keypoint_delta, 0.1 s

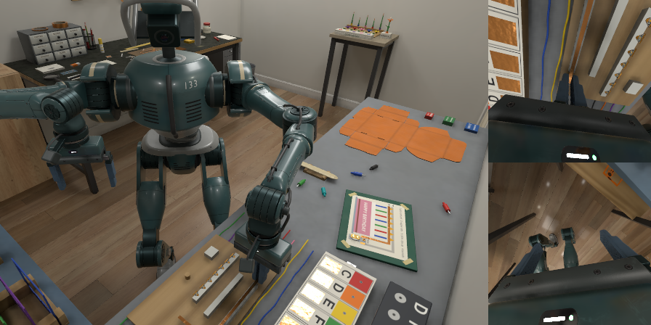R -375 503 621, 0 100 0, -99 0 -14, 110. L 51 602 433, 0 100 0, -80 0 59, 6. Base. Camera 635, 2 57 82, 100 -3 0

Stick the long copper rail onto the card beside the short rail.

R500500500 L501487500496499504504500499
